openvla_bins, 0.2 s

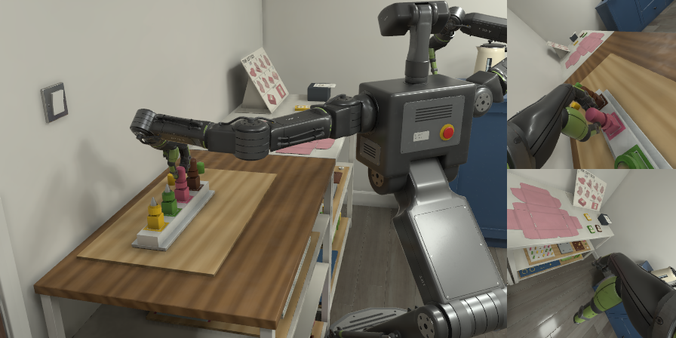R 625 -353 1930, 3 93 36, -34 -33 88, 96, tips 15 -12 123, 21 106 124, 4 106 125, -13 107 122, -28 104 102. L -217 7 1556, 6 88 48, -40 46 -80, 23, tips 15 -27 124, 24 -65 125, 6 -64 125, -10 -43 56, -22 -41 51. Base. Camera 707, -3 -93 -36

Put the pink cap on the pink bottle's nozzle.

128 128 128 128 128 128 255 128 128 128 128 128 128 128 128 128 128 128 128 128 128 128 129 129 129 128 128 128 21 128 128 128 128 128 128 128 128 128 128 128 128 128 128 128 128 128 128
